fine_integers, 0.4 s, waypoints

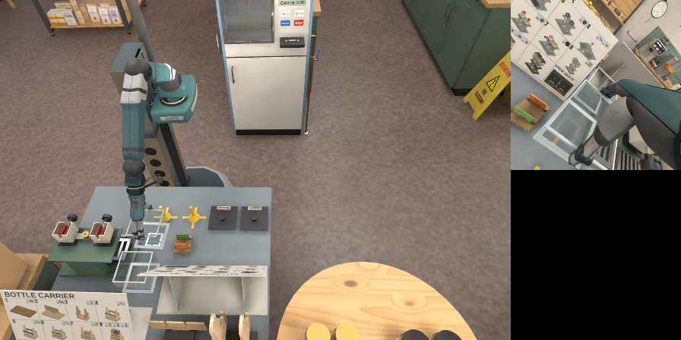R 31 -659 943, 0 0 -100, -7 -100 0, 96, tips 16 -19 119, 21 112 120, 4 112 123. Base. Camera 516 -1351 2067, -4 64 -76, 100 0 -5
3121,-65931,94333,-31372,1092,-45,9600,1569,-1918,11923,2114,11227,11968,429,11160,12270,0,0,0

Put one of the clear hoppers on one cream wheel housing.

7015,-67623,102643,-31396,119,-27,9600,1499,-503,12337,2093,10160,12315,431,10282,12427,6,0,-1
